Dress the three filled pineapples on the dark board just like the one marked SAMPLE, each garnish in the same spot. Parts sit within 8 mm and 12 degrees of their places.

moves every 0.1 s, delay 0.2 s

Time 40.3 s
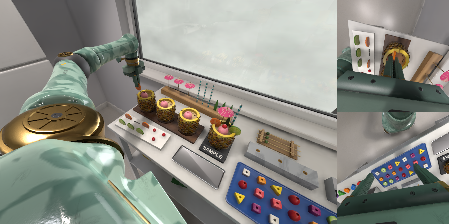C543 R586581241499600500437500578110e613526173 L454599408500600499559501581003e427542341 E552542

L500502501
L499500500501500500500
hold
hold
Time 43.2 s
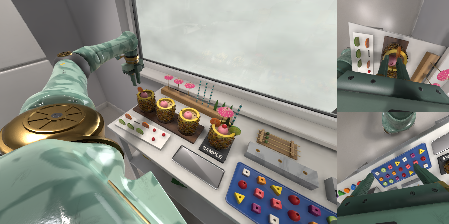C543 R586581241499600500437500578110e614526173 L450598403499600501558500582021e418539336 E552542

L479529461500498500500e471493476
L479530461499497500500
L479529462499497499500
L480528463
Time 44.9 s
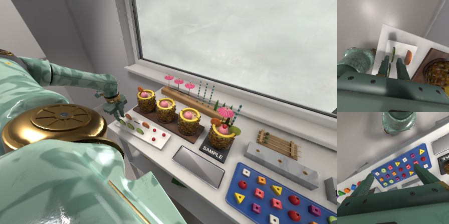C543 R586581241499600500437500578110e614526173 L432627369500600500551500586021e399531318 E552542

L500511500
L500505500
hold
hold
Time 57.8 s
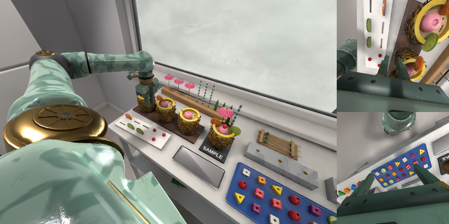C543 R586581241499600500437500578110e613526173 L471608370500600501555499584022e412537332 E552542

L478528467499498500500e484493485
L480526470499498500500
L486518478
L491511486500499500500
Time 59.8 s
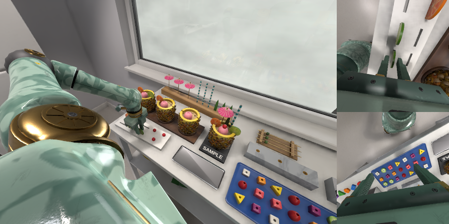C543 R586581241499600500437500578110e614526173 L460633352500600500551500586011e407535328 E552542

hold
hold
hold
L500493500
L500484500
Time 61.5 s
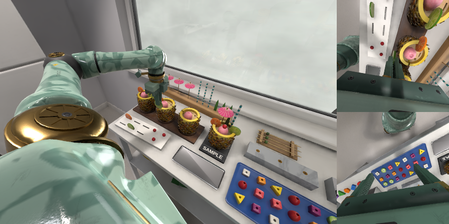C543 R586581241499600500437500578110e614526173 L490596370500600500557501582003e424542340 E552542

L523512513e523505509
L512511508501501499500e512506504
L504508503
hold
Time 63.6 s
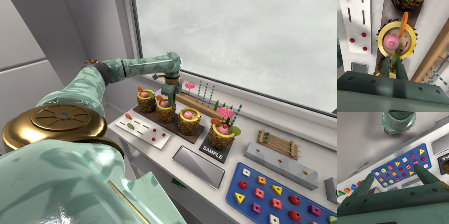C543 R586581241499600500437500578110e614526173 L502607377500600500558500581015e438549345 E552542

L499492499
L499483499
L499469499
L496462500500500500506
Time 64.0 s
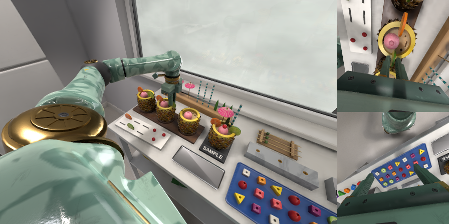C543 R586581241499600500437500578110e614526173 L502604377500600500558500581015e437547345 E552542

L480478501500499500500
L462503501
L453517501500499500500
L452521502500498500500
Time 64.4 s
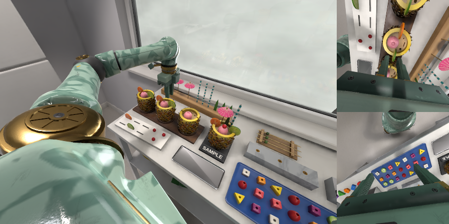C543 R586581241499600500437500578110e613526174 L496595378500600500557500582021e434544344 E552542

L453523502500498500500
L453524502500498500500
L453524502500498500500
L453524501500498500500
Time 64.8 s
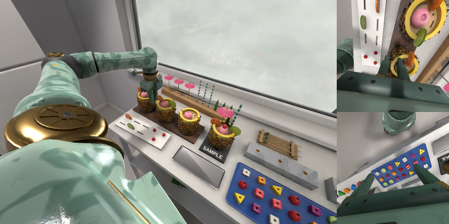C543 R586581241499600500437500578110e613526173 L473605378500600500555500583021e416539335 E552542

L453524501500498501500
L454524502
L456523502500499500500e488496489
L459521502500498500500
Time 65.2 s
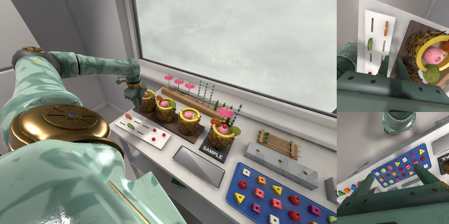C543 R586581241499600500437500578110e614526173 L453616379500600500553500585021e409534329 E552542

L469515501
L480509500
L491504500
L497501500
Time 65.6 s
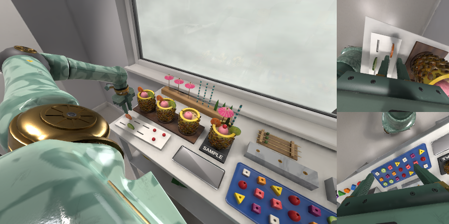C543 R586581241499600500437500578110e614526173 L439623379500600500552500586021e406533326 E552542

hold
hold
L501503500
L501508500
L500515500
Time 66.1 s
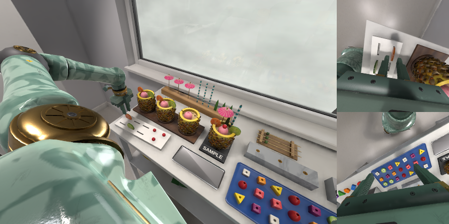C543 R586581241499600500437500578110e614526173 L438624380500600500551500586021e406533326 E552542

L500520500
L500517499
L500511499
L500505500
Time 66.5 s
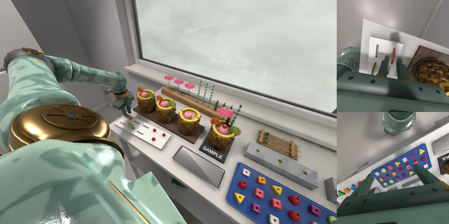C543 R586581241499600500437500578110e614526173 L438631379500600499551501586021e408535328 E552542

hold
hold
L500499499501500500478
hold
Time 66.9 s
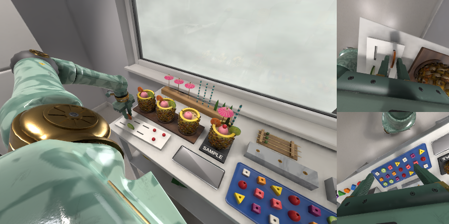C543 R586581241499600500437500578110e614526173 L438633380500600500551500586021e409536329 E552542

hold
hold
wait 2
L500491500
L501480500
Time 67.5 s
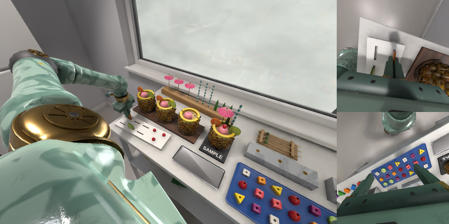C543 R586581241499600500437500578110e614526173 L438633379500600500551500586003e408536329 E552542

L503465499
L509456497
L525461494499500500500
L542472491499501500500
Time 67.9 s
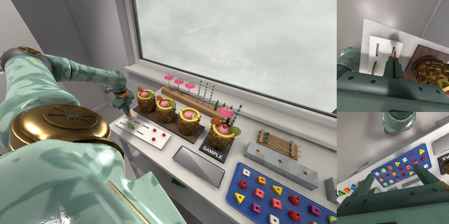C543 R586581241499600500437500578110e614526173 L440622379500600501551499586003e405531325 E552542

L551479489499502500500
L553482489499502500500
L553483489499502499500
L553483488500502499500
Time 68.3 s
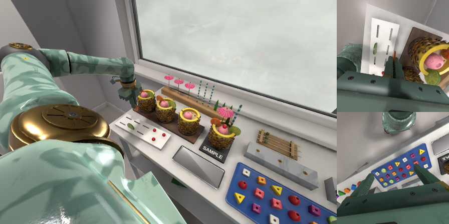C543 R586581241499600500437500578110e613526173 L458610376499600500553500585003e409533329 E552542

L554484488500502500500
L554485490500502500500
L554489491500502500500
L555492491500502500500e541517520
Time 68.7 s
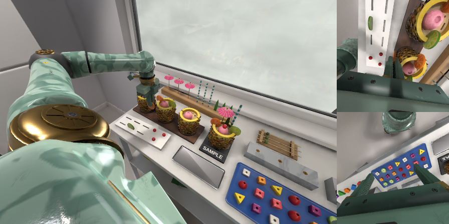C543 R586581241499600500437500578110e614526174 L481603371499600500556500583003e420541338 E552542

L554496491500502499500
L551499492500502499500
L539502494
L525502497
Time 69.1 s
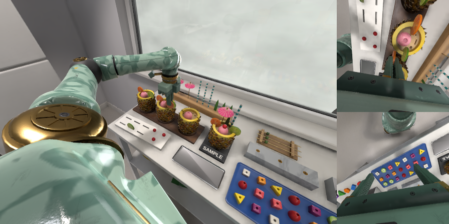C543 R586581241499600500437500578110e613526173 L505600368500600500558500581003e439548345 E552542

L511501499
L502500499
hold
hold
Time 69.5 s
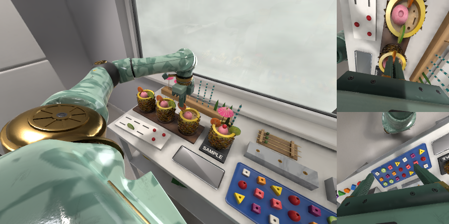C543 R586581241499600500437500578110e613526173 L514601367500600500559500581003e445549347 E552542

hold
L502502503
L503505505
L503508504
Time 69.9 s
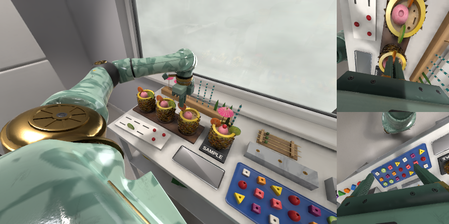C543 R586581241499600500437500578110e614526173 L514601367500600500559500581003e445549347 E552542

L501508502
L500505500
hold
hold
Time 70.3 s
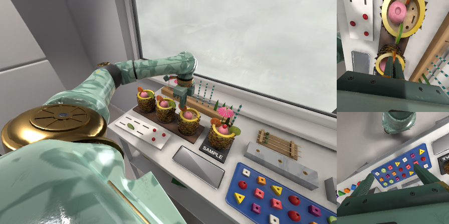C543 R586581241499600500437500578110e614526173 L515605368500600500559500581003e446551347 E552542

hold
L500504500
L500508500500501500512
L500506500
L500501500500500500500
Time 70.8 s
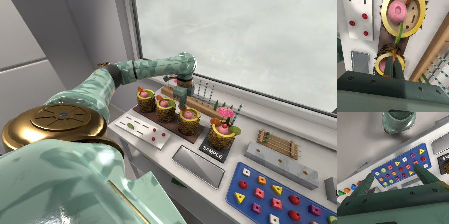C543 R586581241499600500437500578110e614526173 L515606368500600500559500581003e446552347 E552542

hold
hold
hold
L499492499
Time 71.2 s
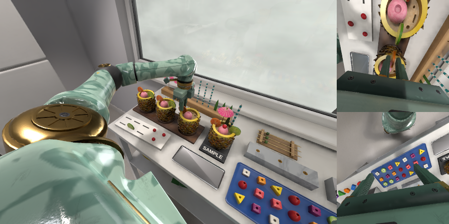C543 R586581241499600500437500578110e614526173 L515607368500600500559500581015e446552347 E552542

L499481499
L498467499
L493461499500500500506
L476481497500499500500
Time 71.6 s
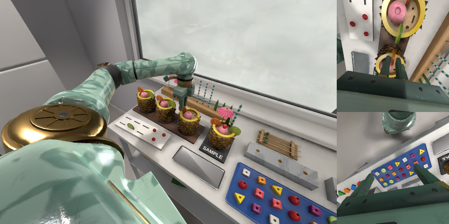C543 R586581241499600500437500578110e614526173 L515601368500600500559500581015e446549347 E552542

L459508495500498500500
L450522495500498500500
L449523495500498500500
L450523494499498501500
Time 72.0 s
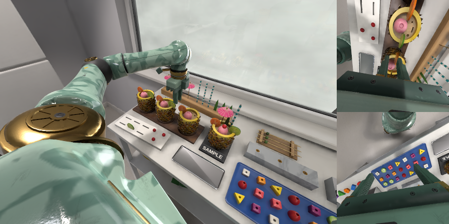C543 R586581241499600500437500578110e613526173 L506596367500600501558499582021e436546345 E552542

L451523494499498501500
L450523495500498500500
L450523495
L450523495500498500500
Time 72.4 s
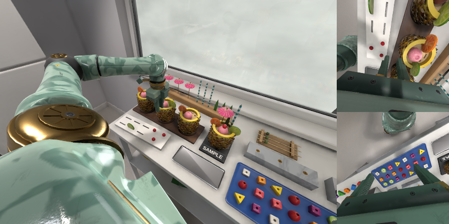C543 R586581241499600500437500578110e613526173 L484606365500600500555500583021e418540336 E552542

L451522495e477485478
L452522495500498500500e480487479
L455521495500498500500
L465516496
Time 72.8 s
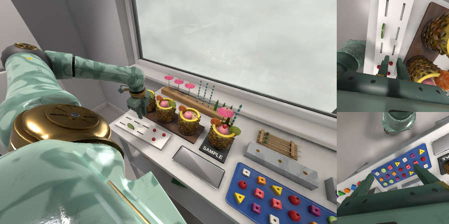C543 R586581241499600500437500578110e614526173 L459618362500600500553500585021e404530324 E552542

L478509498
L490504499
hold
hold
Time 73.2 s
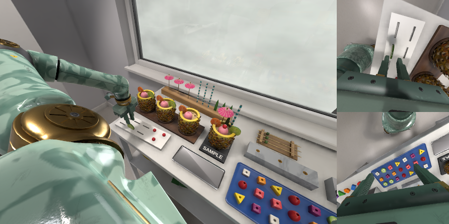C543 R586581241499600500437500578110e614526173 L446624360500600500552500586021e402527321 E552542

L500504500500499500500
L500509500
L499515500
L500519500
